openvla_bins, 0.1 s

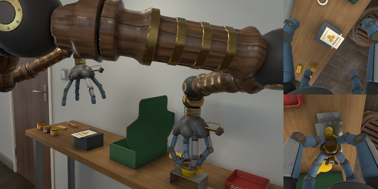R 180 253 859, -3 99 14, -100 -3 -2, 50, tips 0 -35 178, 35 0 178, 1 35 178, -35 1 178. L -298 25 1192, 9 99 13, 59 5 -81, 195, tips 0 110 179, 110 0 179, 0 -110 179, -110 0 179. Base. Camera 1317, 3 -99 -15

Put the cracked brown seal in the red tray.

128 127 128 128 128 128 46 128 129 127 127 128 127 128 127 127 129 128 127 128 128 128 128 128 128 255 128 128 128 128 128 128 128 128 128 128 128 128 128 128 128
